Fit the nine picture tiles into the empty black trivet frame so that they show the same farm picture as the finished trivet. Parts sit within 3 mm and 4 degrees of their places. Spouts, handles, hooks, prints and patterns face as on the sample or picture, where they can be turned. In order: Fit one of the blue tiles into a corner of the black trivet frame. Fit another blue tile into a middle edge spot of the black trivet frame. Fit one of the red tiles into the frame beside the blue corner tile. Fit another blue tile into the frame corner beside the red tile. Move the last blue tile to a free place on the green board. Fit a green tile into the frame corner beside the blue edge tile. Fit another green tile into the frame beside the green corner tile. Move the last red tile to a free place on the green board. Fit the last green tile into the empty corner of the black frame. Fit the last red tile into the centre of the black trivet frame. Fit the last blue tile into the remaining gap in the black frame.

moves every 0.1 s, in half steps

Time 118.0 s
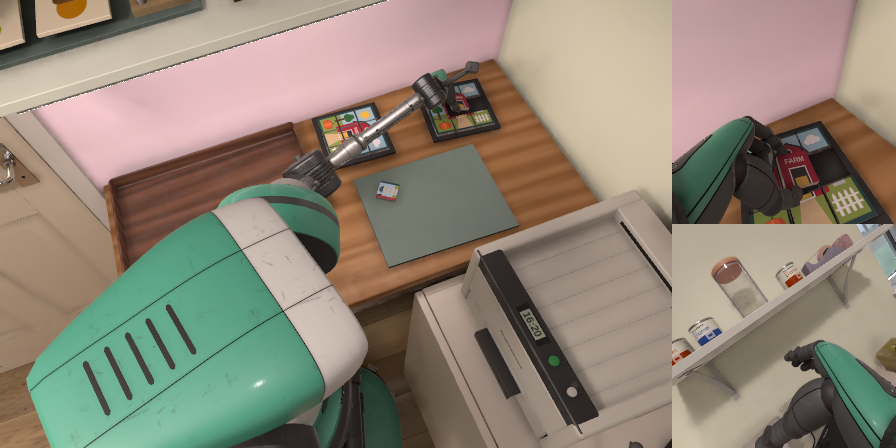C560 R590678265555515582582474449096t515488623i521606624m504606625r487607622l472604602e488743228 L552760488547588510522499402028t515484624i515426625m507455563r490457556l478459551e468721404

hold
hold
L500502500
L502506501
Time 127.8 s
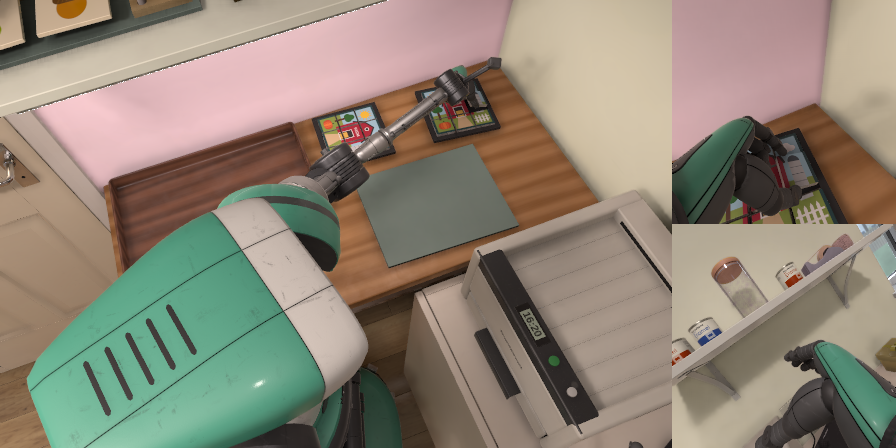C560 R590678265555515582582474449096t515488623i521606624m504606625r487607622l472604602e489743228 L564760490547588511522500402027t514483624i515426625m507455563r490457556l478458550e483717404

L502508501501502485500
L501512498500502487500
L498512499501500492500
L500512500
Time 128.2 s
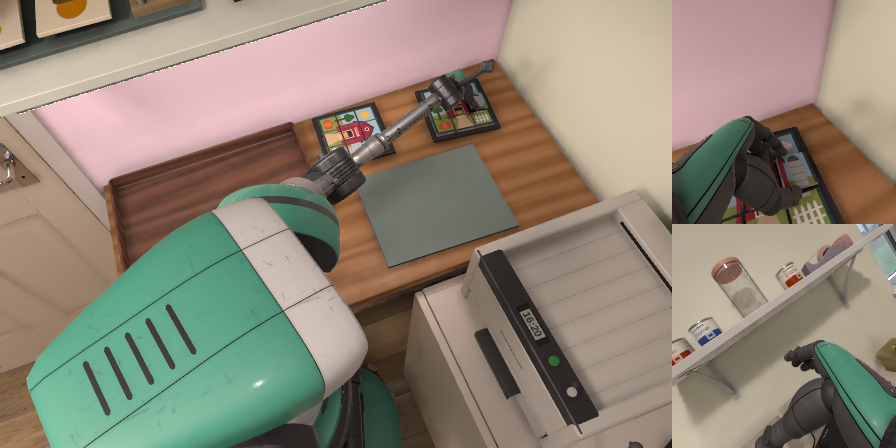C560 R590678265555515582582474449096t515488623i521606624m504606625r487607622l472604602e489743228 L565763490554583511521498402027t514483624i515426625m507455563r490457556l478458550e481719403

L500512500
L501508498
hold
hold
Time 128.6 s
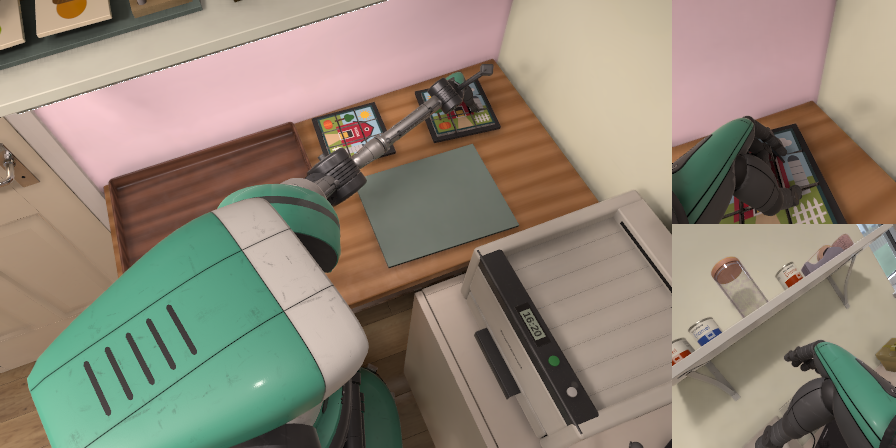C560 R590678265555515582582474449096t515488623i521606624m504606625r487607622l472604602e489743228 L565764490554583511521498402027t514483624i515426625m507455563r490457556l478458550e481719403

L499500502
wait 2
Lt501490499i502510499
Lt500497500i500503500
Lt500501500i500499500
Lt500501500
Lt500501500i500498500
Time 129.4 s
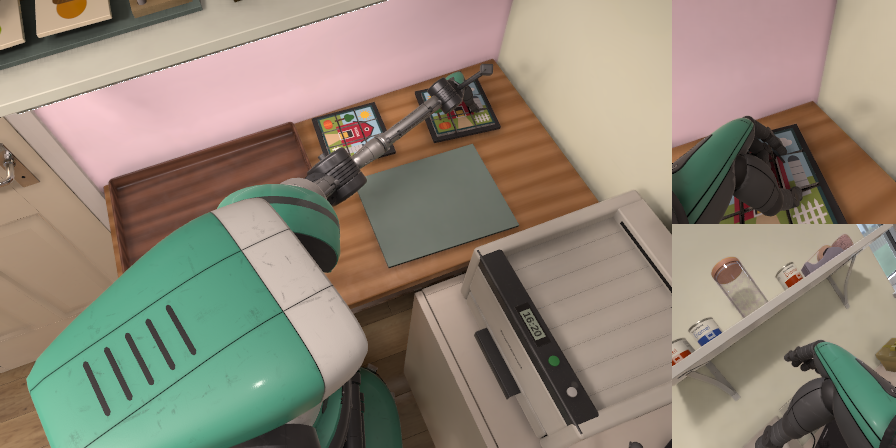C560 R590678265555515582582474449096t515488623i521606624m504606625r487607622l472604602e489743228 L565764490554583511522499402029t514485624i515425626m507455563r490457556l478458550e481719403

Lt500502500i500498500
Lt500505500i500494500m500500502r500501501l500501501
Lt501503500i500493500m500501506r500501502l501503503
Li500494500r500502506l500501504
